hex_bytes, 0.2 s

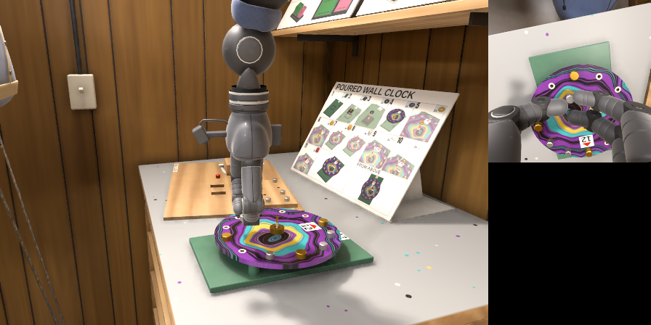R 8 252 576, 0 100 4, -7 -3 100, 2, tips 0 -14 159, 15 14 161, -15 8 158. Camera 337, 0 27 96, 100 0 0

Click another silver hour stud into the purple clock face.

8386D083E8047F68D0FFF800800800800800800800800800
